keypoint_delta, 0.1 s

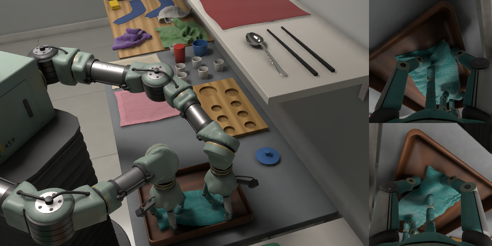R -97 870 601, 0 100 0, -27 0 96, 46, tips 0 -32 146, 26 16 147, -26 14 147. L 55 870 641, 0 100 0, 26 0 -97, 33, tips 0 54 148, 9 -3 142, -9 -4 142. Base. Camera 899, -4 65 76, 100 6 0

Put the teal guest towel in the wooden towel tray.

R500500500502501495499501504t500502501i502501501m500501501 L500500498499499505501499496t500485498i476512487m524512487 B500500500
